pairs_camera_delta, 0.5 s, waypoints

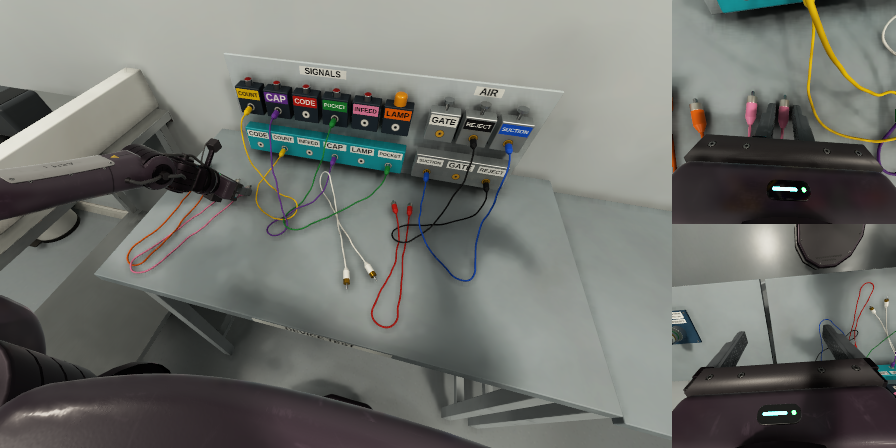R 442 35 228, 0 62 79, -97 -19 15, 110. L -266 -99 796, 35 4 93, 84 43 -34, 23. Base. Head 14 52. Camera 583, 0 -61 -79

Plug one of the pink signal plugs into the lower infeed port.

R: position x=+0 y=+0 z=+0 rotation rx=+0.0 ry=+0.0 rz=+0.0 | L: position x=-1 y=-3 z=-6 rotation rx=+0.1 ry=+0.0 rz=+0.0 grip=-23 | base forward=+0 left=+0 turn_left=+0.0 | head pan=-0.1 tilt=+0.0
